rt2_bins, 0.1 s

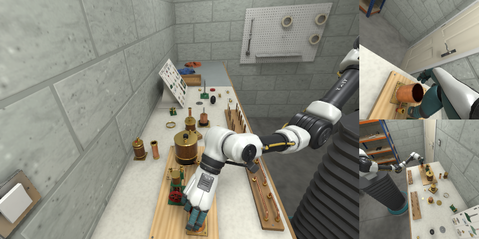R 672 -160 95, 19 -20 -96, 71 71 0, 70, tips 15 4 125, 24 89 125, 6 90 125, -10 41 64, -21 39 58. Base. Camera 811 99 592, -32 -79 -52, -91 41 -6

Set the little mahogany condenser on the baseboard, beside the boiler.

0 133 128 141 128 128 128 68 128 128 128 128 128 128 128 128 128 128 128 128 128 128 128 128 128 128
